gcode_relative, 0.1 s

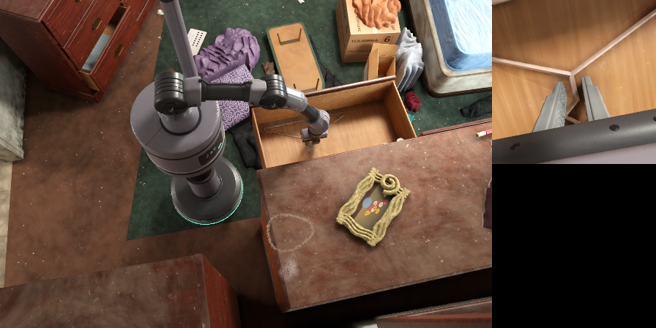R 422 366 14, -8 8 -99, 68 74 0, 24. Camera 691 -403 1705, -25 28 -93, 81 59 -4

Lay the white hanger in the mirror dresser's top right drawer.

G4 P0
